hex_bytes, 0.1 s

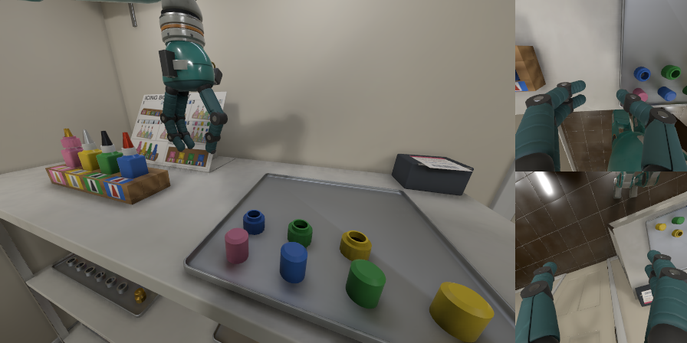R 429 -162 -66, 1 100 0, -78 0 63, 126, tips 0 -75 146, 12 74 147, -12 74 147. L -109 57 309, 0 100 0, 89 0 -46, 44, tips 0 31 145, 12 -30 146, -12 -30 146. Base. Head 39 20. Camera 205, 0 34 94, 100 0 0

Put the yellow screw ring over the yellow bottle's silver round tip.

80080080080080080000080080080080080080080080080080C92983E80F8067D4A65800800800800800800800800800800800800800800
